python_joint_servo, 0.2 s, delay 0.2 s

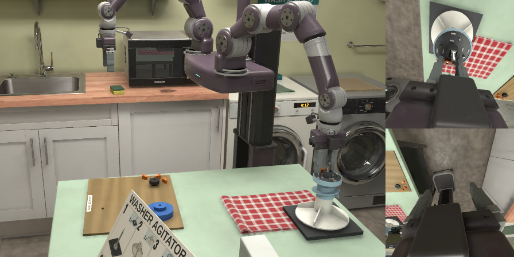R joints -3 19 21 95 0 45 3, 458 -166 357, 0 -1 -100, 0 -100 1, 94. L joints 107 53 17 81 0 29 -24, -75 622 176, 0 1 -100, 99 -11 0, 33. Torso joints 936. Base. Camera 734 1714 761, -31 -89 -34, -95 32 2
right.servo_j([-0.055, 0.337, 0.371, 1.650, -0.006, 0.779, 0.059])
right.gripper.move(0.094)
left.servo_j([1.875, 0.917, 0.300, 1.406, 0.002, 0.512, -0.415])
left.gripper.move(0.033)
torso.move(0.936)
base.move(0.000, 0.000, 0.000)

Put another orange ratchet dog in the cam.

right.servo_j([-0.053, 0.338, 0.371, 1.649, -0.005, 0.779, 0.057])
left.servo_j([1.865, 0.779, 0.289, 1.491, 0.000, 0.582, -0.385])
